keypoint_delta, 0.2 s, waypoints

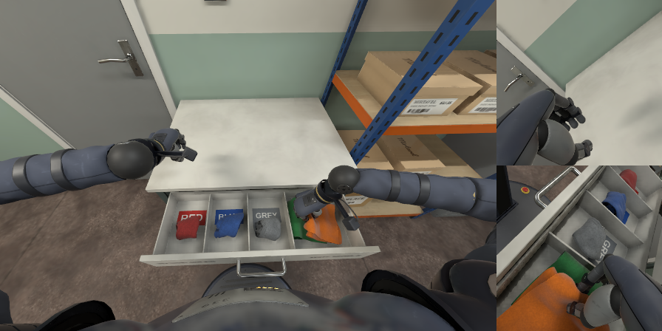R 212 571 214, 34 94 1, -94 34 -3, 4, tips 16 30 125, 21 50 125, 8 50 127, -13 47 122, -28 49 109. L -216 395 364, -2 95 31, 6 31 -95, 27, tips 15 -26 124, 21 -67 125, 4 -68 125, -12 -68 122, -28 -69 109. Base. Head -5 52. Camera 1310, 0 79 62, 100 0 0

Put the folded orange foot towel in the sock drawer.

R500504500496502500504499500t504540481i497477489m496487493r500501500l500500500 L500500500499499505500501497t500500500i500500500m501500500r500501500 B500500500 E500500
